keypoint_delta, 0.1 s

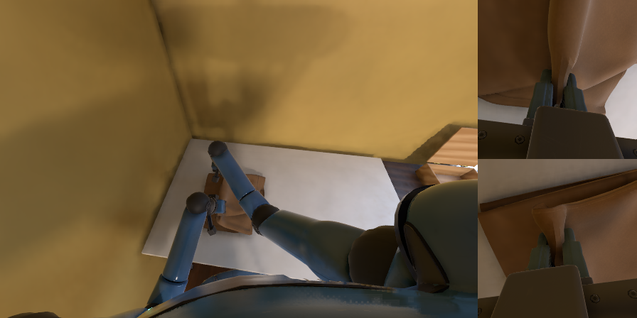R -64 747 483, 9 99 13, 99 -8 -9, 17. L -79 745 303, 24 92 30, 97 -22 -9, 15. Base. Head -12 52. Camera 846, 0 79 61, 100 0 0

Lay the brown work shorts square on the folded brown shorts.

R490509499507499502496499503 L492509502493502499503499498 B500500500
